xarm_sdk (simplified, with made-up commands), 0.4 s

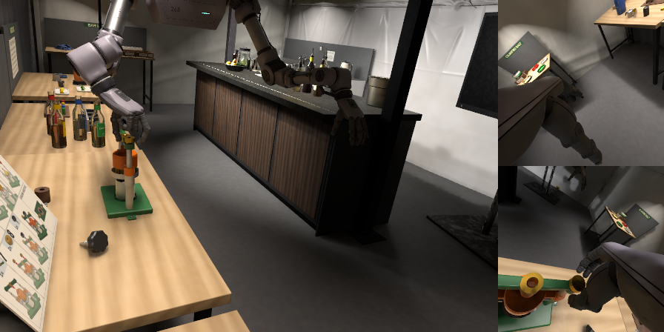R 545 -313 236, 0 0 -100, 45 89 0, 43, tips 15 18 125, 23 76 125, 5 76 125, -11 40 66, -27 38 59. L 593 424 232, 0 0 -100, -100 0 0, 96, tips 15 12 123, 26 -105 124, 5 -106 125, -16 -106 122, -40 -102 103. Base. Camera 1541 -477 548, -82 46 -35, 45 89 11
right.set_servo_cartesian([545.1, -313.0, 236.2, -180.0, 0.1, 153.0])
right.set_gripper_position(379)
right.move_thumb(15.4, 18.4, 124.8)
right.move_index(23.1, 76.3, 125.0)
right.move_middle(5.0, 76.2, 125.4)
right.move_ring(-11.3, 39.9, 65.8)
right.move_little(-27.0, 37.6, 59.5)
left.set_servo_cartesian([592.8, 424.4, 231.7, -180.0, 0.0, -90.0])
left.set_gripper_position(850)
left.move_thumb(15.0, 12.0, 123.1)
left.move_index(25.9, -105.4, 124.4)
left.move_middle(5.0, -106.2, 125.3)
left.move_ring(-16.1, -106.3, 121.7)
left.move_little(-39.7, -102.0, 103.2)
base.move(0.0, 0.0, 0.0)

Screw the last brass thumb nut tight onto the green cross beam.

right.set_servo_cartesian([544.5, -312.7, 235.8, -179.9, 0.1, 153.0])
right.set_gripper_position(304)
right.move_thumb(15.2, 23.7, 124.8)
right.move_index(23.1, 72.3, 126.0)
right.move_middle(5.0, 71.2, 125.5)
right.move_ring(-11.5, 40.1, 65.4)
right.move_little(-27.2, 37.6, 58.8)
left.set_servo_cartesian([592.5, 424.5, 231.6, -180.0, 0.0, -90.0])
base.move(0.1, -0.1, 0.0)
